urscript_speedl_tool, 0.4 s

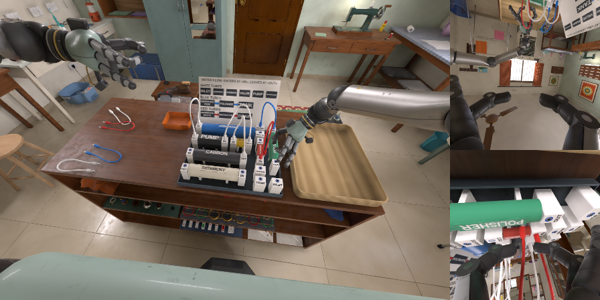R 210 541 461, -64 76 -12, 2 -13 -99, 24, tips 0 -22 129, 23 102 129, 0 20 130, -23 102 129. L -194 164 427, 98 16 12, -13 2 99, 42, tips 0 31 129, 23 -103 129, 0 -29 131, -23 -103 129. Base. Head 6 50. Camera 1476, 0 77 63, 100 0 0

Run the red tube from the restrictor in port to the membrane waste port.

speedl(in_tool([-0.028, -0.011, 0.065, -0.25, -0.01, -0.22]), a=5) # right
rq_move(207) # right
set_thumb([0.000, 0.000, 0.000]) # right
set_index([0.000, 0.000, 0.000]) # right
set_middle([0.000, 0.000, 0.000]) # right
set_ring([0.000, 0.000, 0.000]) # right
speedl(in_tool([0.000, -0.001, -0.002, 0.00, 0.00, 0.00]), a=5) # left
rq_move(170) # left
set_thumb([0.000, 0.000, 0.000]) # left
set_index([0.000, 0.000, 0.000]) # left
set_middle([0.000, 0.000, 0.000]) # left
set_ring([0.000, 0.000, 0.000]) # left
set_base([0.000, 0.000, 0.000])
set_head([0.00, 0.00])
